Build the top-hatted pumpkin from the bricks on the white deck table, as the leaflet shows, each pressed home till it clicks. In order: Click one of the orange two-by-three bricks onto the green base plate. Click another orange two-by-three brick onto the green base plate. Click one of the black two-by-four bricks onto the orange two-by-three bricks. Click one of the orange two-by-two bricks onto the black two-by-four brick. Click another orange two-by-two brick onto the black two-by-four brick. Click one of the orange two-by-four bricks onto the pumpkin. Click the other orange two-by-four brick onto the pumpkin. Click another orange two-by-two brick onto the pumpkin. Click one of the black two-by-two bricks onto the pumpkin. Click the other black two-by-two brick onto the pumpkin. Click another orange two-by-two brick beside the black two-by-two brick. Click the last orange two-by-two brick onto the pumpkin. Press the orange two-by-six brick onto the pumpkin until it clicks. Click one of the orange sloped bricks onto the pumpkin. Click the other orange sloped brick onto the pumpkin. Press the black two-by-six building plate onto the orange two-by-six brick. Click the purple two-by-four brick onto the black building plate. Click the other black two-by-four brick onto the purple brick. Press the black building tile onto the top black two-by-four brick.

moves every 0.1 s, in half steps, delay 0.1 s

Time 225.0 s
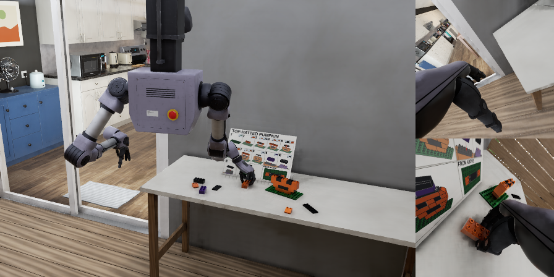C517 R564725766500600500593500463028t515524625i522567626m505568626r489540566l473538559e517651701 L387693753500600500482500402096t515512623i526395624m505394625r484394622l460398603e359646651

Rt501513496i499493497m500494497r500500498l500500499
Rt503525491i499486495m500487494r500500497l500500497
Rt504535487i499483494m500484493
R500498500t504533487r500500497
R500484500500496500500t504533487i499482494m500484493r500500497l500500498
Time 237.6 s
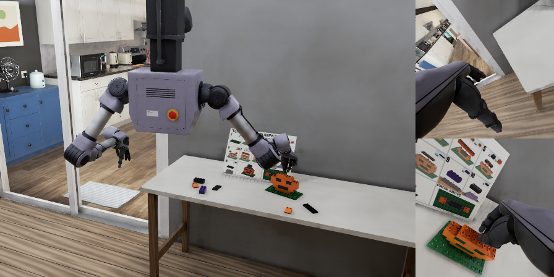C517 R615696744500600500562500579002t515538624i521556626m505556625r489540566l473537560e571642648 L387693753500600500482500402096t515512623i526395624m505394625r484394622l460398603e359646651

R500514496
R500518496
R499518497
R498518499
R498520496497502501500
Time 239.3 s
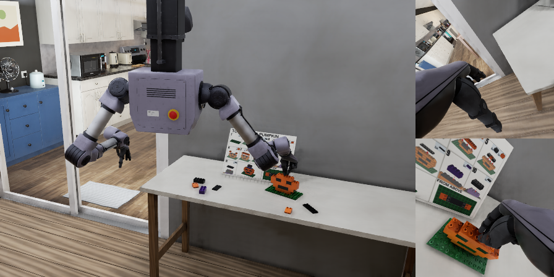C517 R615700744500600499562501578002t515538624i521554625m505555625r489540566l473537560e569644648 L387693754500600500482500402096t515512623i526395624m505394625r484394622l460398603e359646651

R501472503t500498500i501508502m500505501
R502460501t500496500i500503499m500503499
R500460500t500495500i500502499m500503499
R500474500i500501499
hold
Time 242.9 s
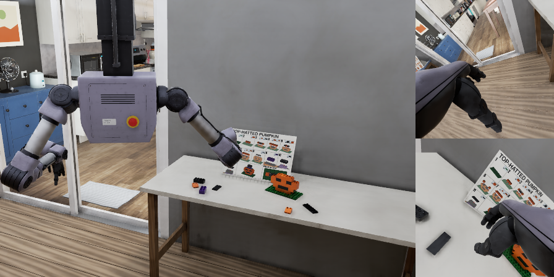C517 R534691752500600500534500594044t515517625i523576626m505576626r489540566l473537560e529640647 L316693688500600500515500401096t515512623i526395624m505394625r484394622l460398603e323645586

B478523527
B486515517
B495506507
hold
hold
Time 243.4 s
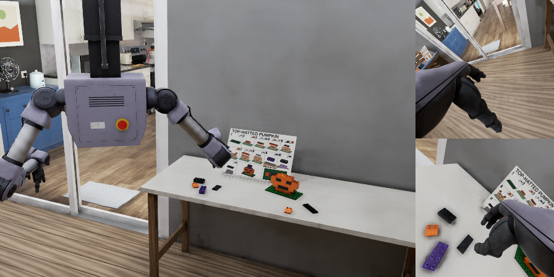C517 R517691750500600500527500596044t515517625i523576626m505576626r489540566l473537560e517640645 L303693671500600500522500402096t515512623i526395624m505394625r484394622l460398603e317645566

hold
hold
hold
hold
R492508502500508500500
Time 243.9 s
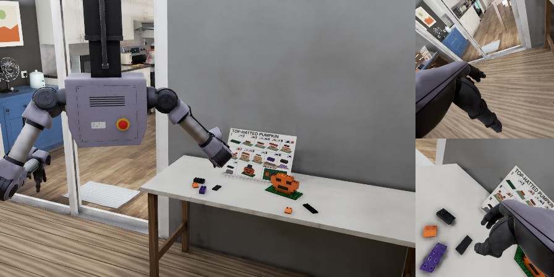C517 R517691751500600500527500596044t515517625i523576626m505576626r489540566l473537560e517640645 L304693671500600500522500402096t515512623i526395624m505394625r484394622l460398603e317646566

R479518504500520500500
R461532507500534500500
R448544509500548500500
R435554512500560500500
R429558514498564499500
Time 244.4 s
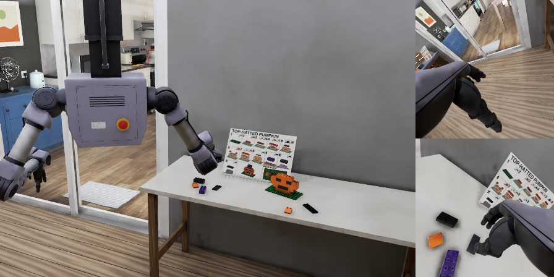C517 R509699753499600500554500584044t515517625i523576626m505576626r489540566l473537560e502651648 L304693671500600500522500402096t515512623i526395624m505394625r484394622l460398603e318646566

R429556514499564497500
R433552514499560497500
R440546511501552498500
R453536509501542498500
R469526505500530500500
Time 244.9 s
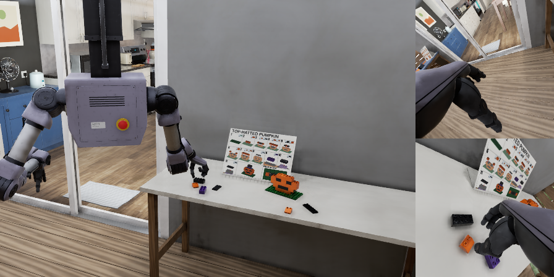C517 R491712756500600500590500544044t515517625i523576626m505576626r489540566l473537560e470657662 L304693671500600500522500402096t515512623i526395624m505394625r484394622l460398603e318646566

R482516503498516499500
R493508500498508499500
R500502500500502500500
hold
hold
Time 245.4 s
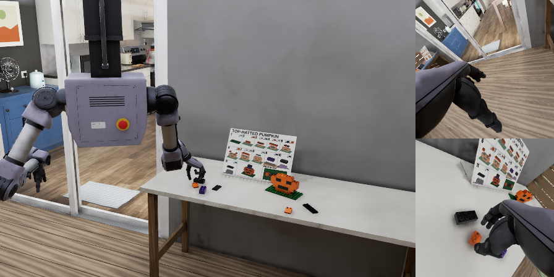C517 R488715757500600500594500534044t515517625i523576626m505576626r489540566l473537560e463656667 L304693671500600500522500402096t515512623i526395624m505394625r484394622l460398603e317646566

hold
hold
R501514498
R501530498500498500500
R500538500
R500538500t500504500i500497500m500498500
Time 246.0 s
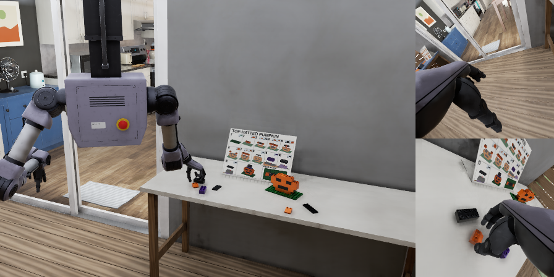C517 R488719757500600500594500535044t515517625i523576626m505576626r489540566l473537560e463656667 L304693671500600500522500402096t515512623i526395624m505394625r484394622l460398603e317646566

R500530500t500507500i499494500m500494500
R498522499t500510500i499491500m500491500
Rt500511500i499490500m500489500
R500504500t500507500i499494500m500494500
Rt501506498i500496499m500497498
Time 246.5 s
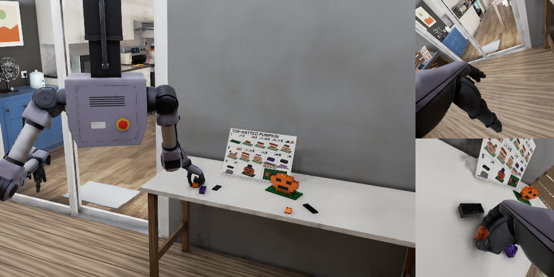C517 R488725757500600500594500535028t515525625i522568626m505568626r489540566l473537560e462655669 L304693671500600500522500402096t515512623i526395624m505394625r484394622l460398603e317646566

Rt502521493i499491496m500492495r500500497l500500498
Rt504533487i499485494m500486493l500500497
R500500500t504535486i499483494m500484493r500500497
R500496500500498500500i499482494m500483493r500500497l500500497
R503482502500492500500r500500497
R510464503500484500500r500500497l500500498
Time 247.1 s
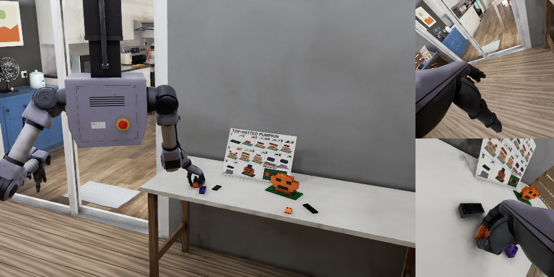C517 R488725756500600500594500535025t514527624i522567625m505567625r489540562l473537556e462655669 L304693671500600500522500402096t515512623i526395624m505394625r484394622l460398603e317646566

R522438506500470500500r500500497l500500498
R534418506500454500500
R545404511500442500500r500501498l500501498
R550402514500436500500
R546412513500440500500
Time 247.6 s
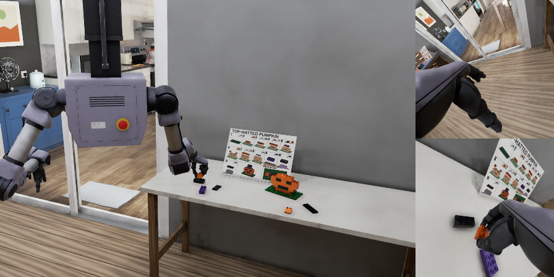C517 R495708758500600500577500564025t514527624i522567625m505567625r489540558l473537553e475657660 L304693671500600500522500402096t515512623i526395624m505394625r484394622l460398603e317646566

R538428511499450502500r500501499l500501499
R524452507499466502500
R514470504500480500500
R506490501500492500500r500501499l500501499
hold
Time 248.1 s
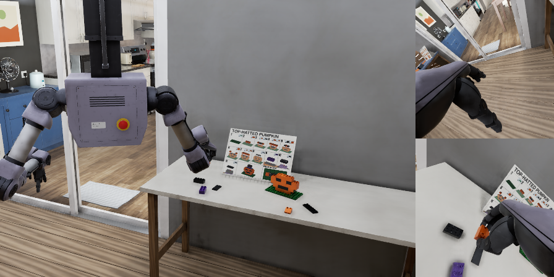C517 R503691760501600500546500589025t514527624i522567625m505567625r488542557l473539552e494652657 L304693671500600500522500402096t515512623i526395624m505394625r484394622l460398603e317646566

hold
hold
B500497499
B499491497
B497481494
B495471492
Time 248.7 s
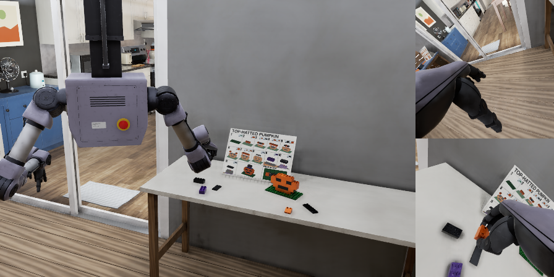C517 R505691760500600500546500589025t514527624i522567625m505567625r488543556l472540551e496652657 L305692672500600500521500402096t515512623i526395624m505394625r484394622l460398603e319646567

R505498499 B493461489
B491453486
B490447484
B489441482
B488437481
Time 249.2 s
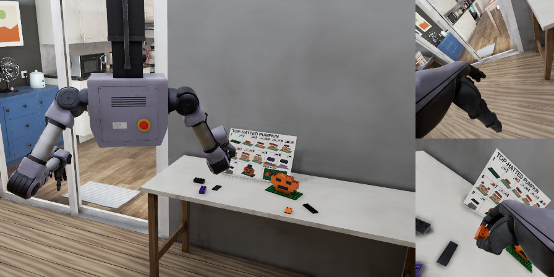C517 R534691756500600500550500587025t514527624i522567625m505567625r488543556l472540551e520652653 L330693677500600500517500401096t515512623i526395624m505394625r484394622l460398603e339646572

B488435481
B488433480
B488433480
B487434480
B488439482
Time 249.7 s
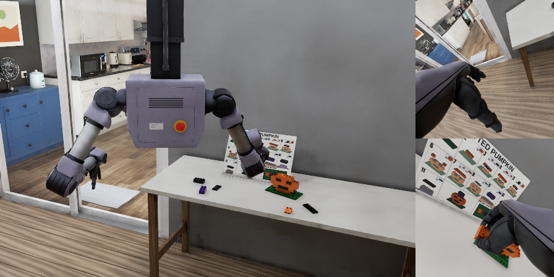C517 R581691747500600500556500583025t514527624i522567625m505567625r488543556l472540551e559652646 L371693683500600500510500400096t515512623i526395624m505394625r484394622l460398603e372646577

B490445483
B491451485
B493458487
B494467490
B496476493
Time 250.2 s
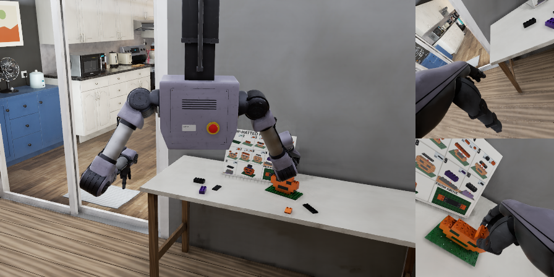C517 R619691737500600500561500579025t514527624i522567625m505567625r488543556l472540551e591652637 L406693686500600500504500400096t515512623i526395624m505394625r484394622l460398603e400646580

B497486496
hold
hold
hold
hold
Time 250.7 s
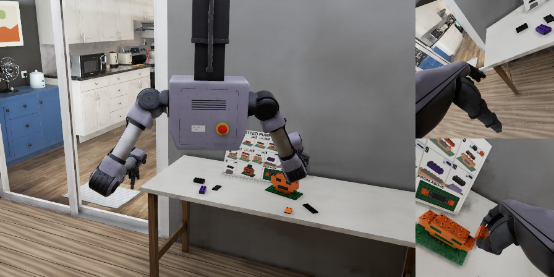C517 R627691734500600500562500578025t514527624i522567625m505567625r488543556l472540551e598652634 L414693686500600500502500400096t515512623i526395624m505394625r484394622l460398603e407646580

hold
hold
hold
R500508500
R499518497
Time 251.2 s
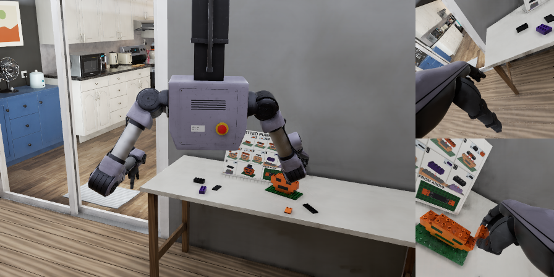C517 R627691734500600500562500578025t514527624i522567625m505567625r488543556l472540551e598652634 L413693686500600500502500400096t515512623i526395624m505394625r484394622l460398603e406646580

R499526497t505534486m500484494l500501500
R498530499
R498526499
R498516499
R500508500
